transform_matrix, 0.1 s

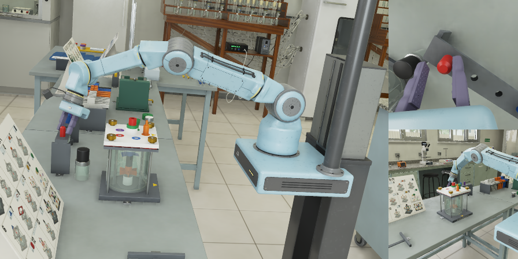R 805 -26 928, 31 29 -91, 69 -72 0, 35. Base. Camera 664 1474 1421, -19 -94 -29, -98 16 12
matrix: 0.656 0.689 0.306 0.805 0.625 -0.724 0.291 -0.026 0.422 0.001 -0.906 0.928; gripper: 0.035
base: 0.000 0.000 0.000

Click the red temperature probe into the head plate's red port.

matrix: 0.656 0.690 0.308 0.806 0.625 -0.724 0.291 -0.023 0.423 0.002 -0.906 0.922
